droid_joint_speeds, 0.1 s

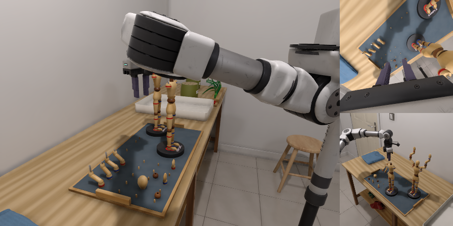R joints -35 106 83 96 72 95 -37, 731 -135 297, -1 -1 -100, -44 -90 2, 32. Torso joints 671. Base. Camera 395 523 486, 30 -89 -34, -94 -33 1

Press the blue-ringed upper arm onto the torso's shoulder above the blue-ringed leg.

[-0.13, -0.26, 0.39, 0.04, 0.31, -0.34, -0.43, 0.71, 0.000, 0.000, 0.000, 0.00]
